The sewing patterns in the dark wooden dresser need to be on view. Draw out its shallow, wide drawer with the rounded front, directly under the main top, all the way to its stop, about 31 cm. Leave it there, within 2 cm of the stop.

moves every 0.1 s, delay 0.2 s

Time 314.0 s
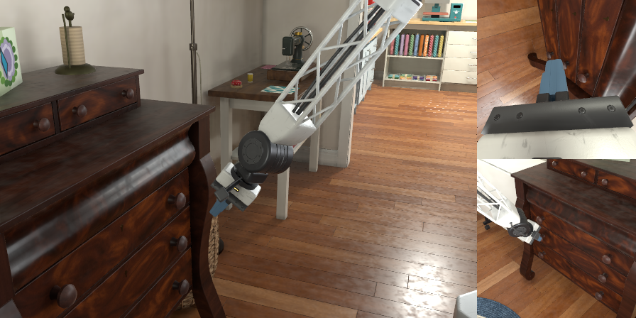C520 R485630511438574525428433518000e612472473

R446523522514505526500e454553508
R445519522512503530500
R449514520509500531500
R454510517506497530500
R461506514504495526500
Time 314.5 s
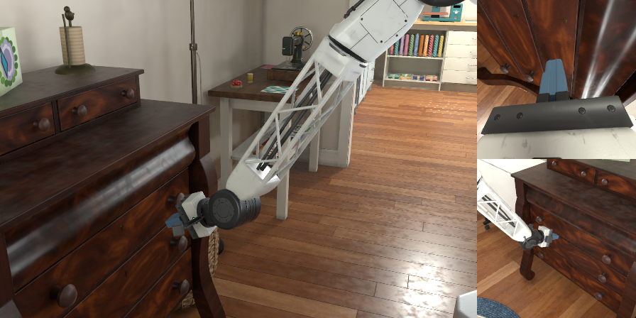C520 R457641523416531544467406504000e588499479

R469504511502495521500
R478501508501496516500
R486500506501497511500
R493500503500498506500
hold
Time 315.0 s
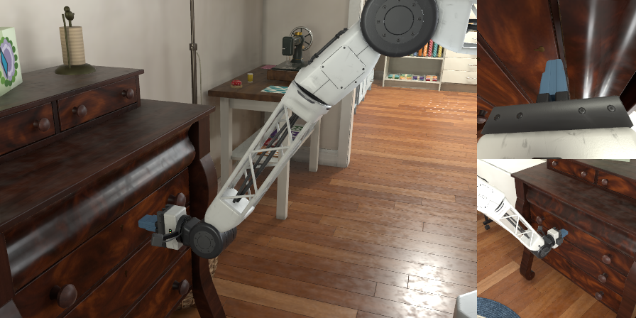C520 R442642528408499538501400499000e577517484

hold
R499500501
R495500502
R490501504
R484501507
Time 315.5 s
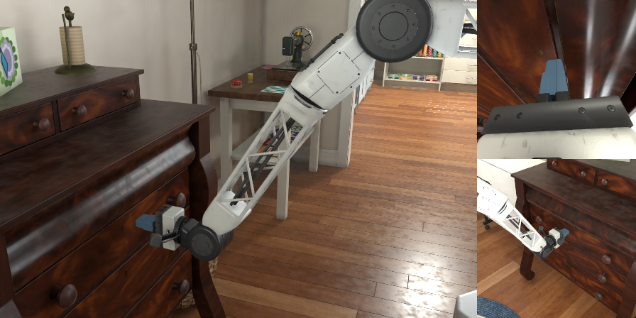C520 R441643529407497537503400499000e576518485

R480502508
R479501508
R482500507
R486499506
R491498504
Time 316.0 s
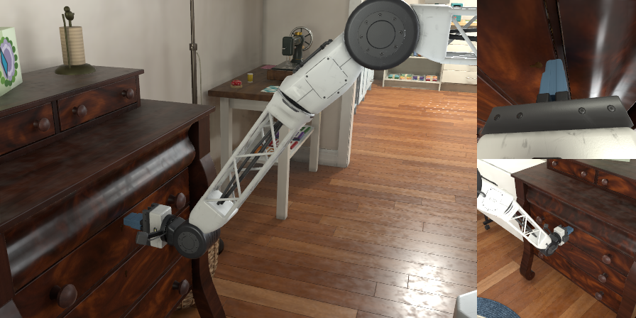C520 R431643533407497537503400499000e571522487

R496495502
R499492500
R501492499
R502494499
R505494498
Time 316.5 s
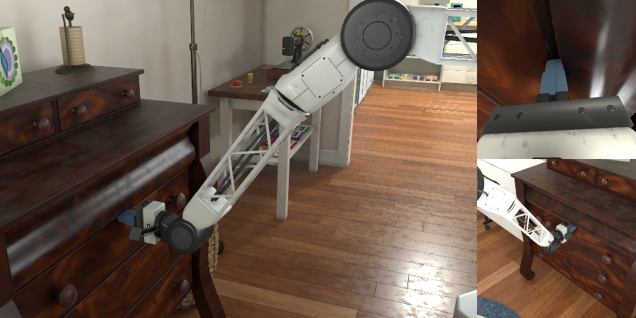C520 R429642534407498537502400499000e570522487

R509494496
R517494493501500502500
R524494490
R533494486
R539494483
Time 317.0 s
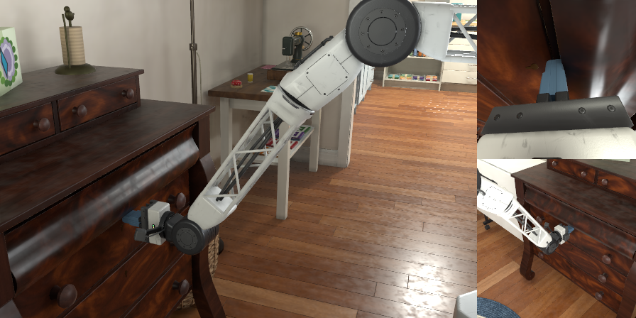C520 R435642531407498537502400499000e574519486

R543494482
R544494481
R544494481
R544494481
R544494480
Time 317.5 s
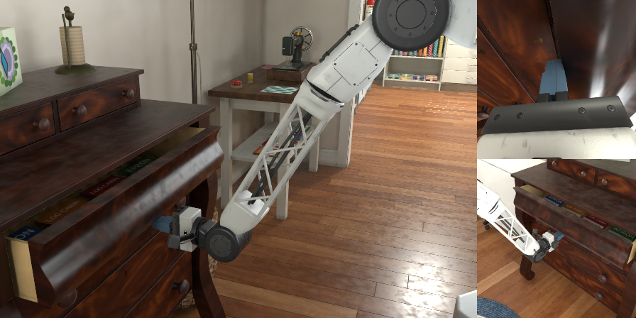C520 R457642523407498538502400499000e585511482

R544494480
R543493480
R543493480
R542493480
R540493480
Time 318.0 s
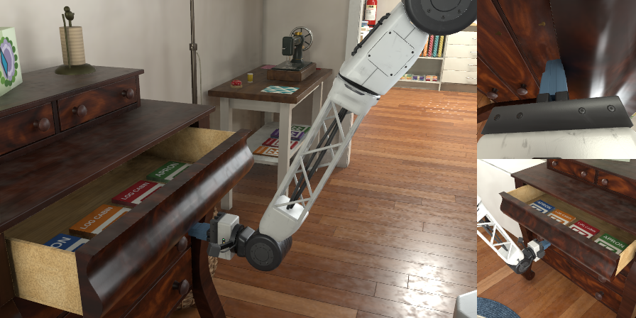C520 R480642514408499538501400500000e597504477

R535493482
R530493484
R524493486
R519493488
R513493490
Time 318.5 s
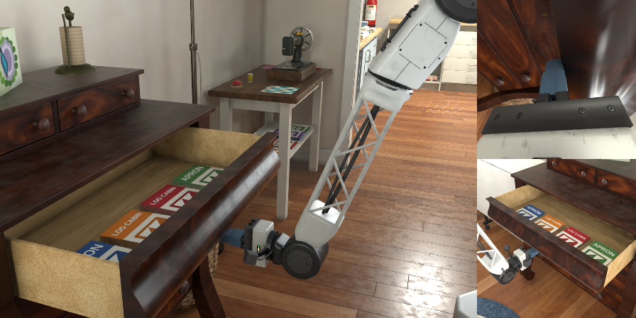C520 R498642507408499538501400500000e605499473

R507493492
R503493494
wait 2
R503498494
R503501494
R505503494
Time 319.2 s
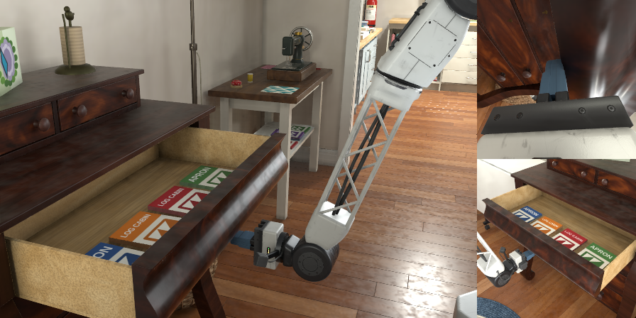C520 R501642505408499539501400500000e607498472

R507504496
R511502496500499499500
R516500494499500497540
R525498490497500493540
R534496486495500488540
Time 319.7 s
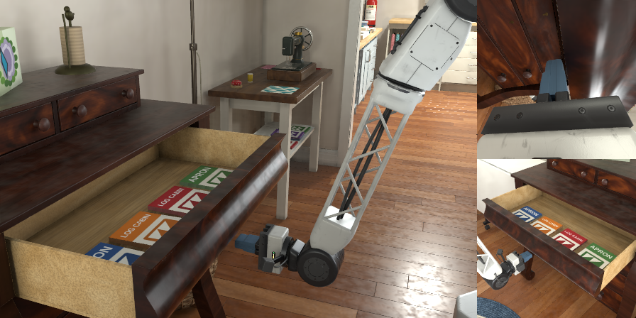C520 R506643503407498537501400499000e609498471

R538492485493500483540
R538488485492500480540
R536485486491500478540
R532483488491500478540
R526484490492500481532
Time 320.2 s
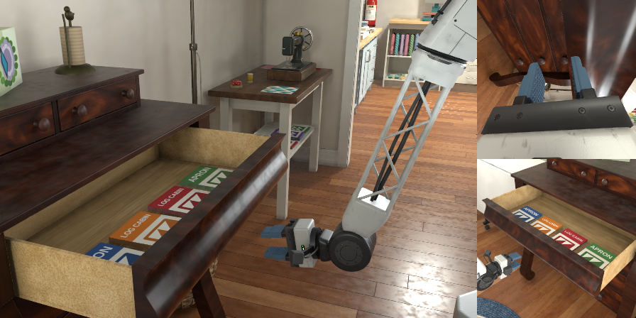C520 R524639495411527536475404510055e630478465

R520486492494500484500
R513489495495500488500
R508493496496500491500
R504497498
hold
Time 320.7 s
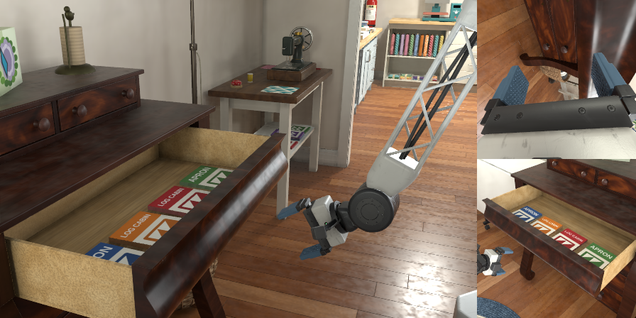C520 R535632491422555531449417521094e645465462

hold
hold
hold
hold
hold
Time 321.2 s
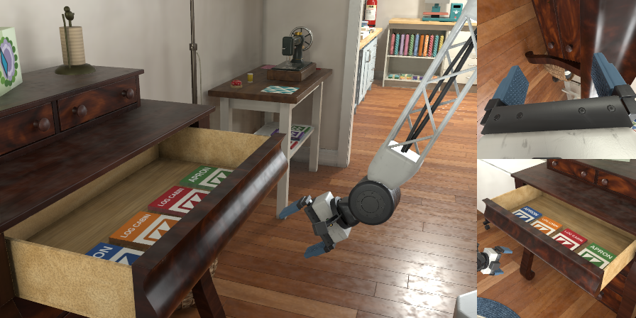C520 R536631490424557530447418522094e646464462

hold
hold
hold
hold
hold
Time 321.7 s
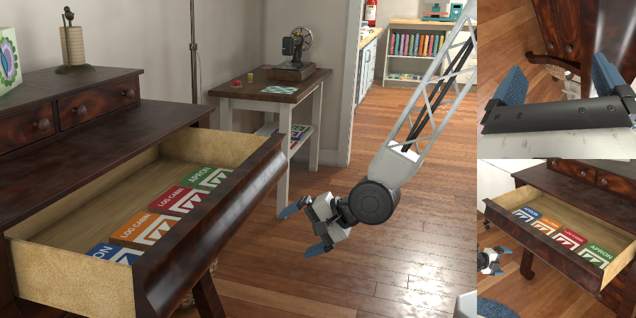C520 R536631490424557530447418522094e646464462

done
